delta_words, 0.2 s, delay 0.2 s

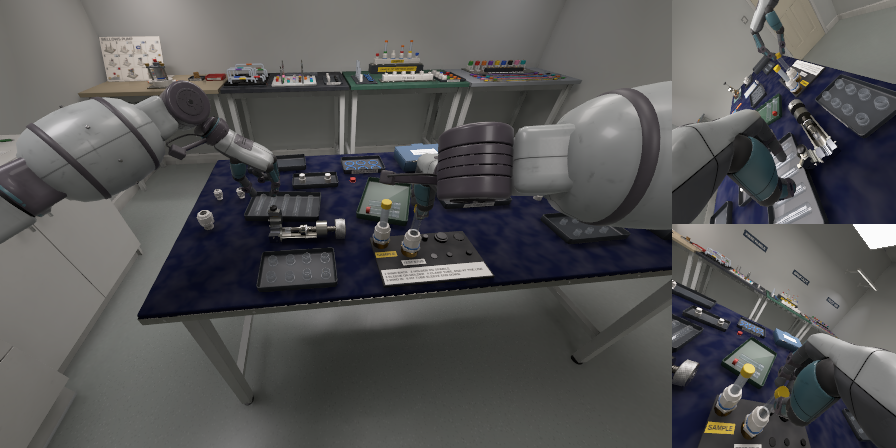R 184 334 454, 6 97 25, 23 -26 94, 15, tips 21 40 153, 34 75 155, 9 75 154. L -197 383 588, -2 98 21, -100 -1 -4, 17, tips 21 -32 153, 23 -84 155, 8 -54 92. Base. Head -1 40. Camera 494, 0 65 76, 100 0 0

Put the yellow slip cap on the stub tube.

R right 3 down 1 away 8 tipnear 3 tipleft 1 close 14t501510498i499494498m500497499 L right 0 open 1t500500500i500500500m500500500 B500500500 E499500
